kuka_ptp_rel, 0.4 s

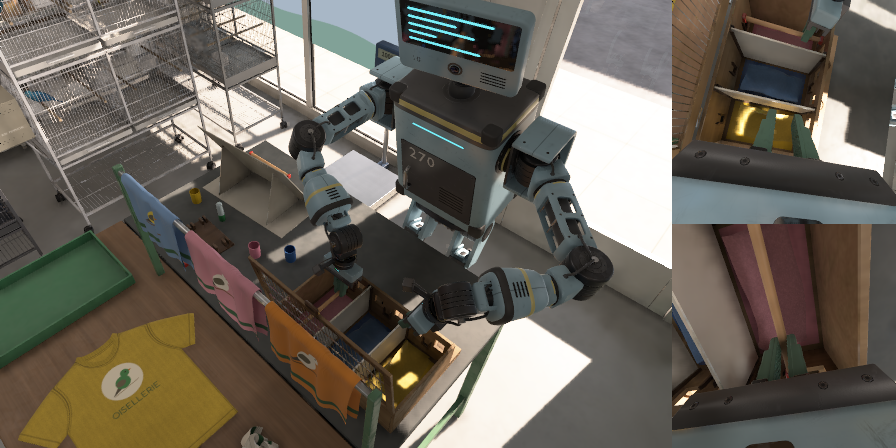R joints 101 9 -115 83 86 -63 76, 483 -20 84, 10 1 -99, 0 -100 -1, 11. L joints 91 51 -78 88 108 -76 -56, 514 236 237, 0 -50 -87, -100 -1 1, 22. Torso joints 499. Base. Camera 1109 559 1242, -50 -48 -72, -69 72 0

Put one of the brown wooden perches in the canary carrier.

R: PTP_REL {A1 -1.20, A2 -0.23, A3 -0.35, A4 -0.79, A5 -0.87, A6 0.68, A7 -0.03}
R: GRIP(0.0)
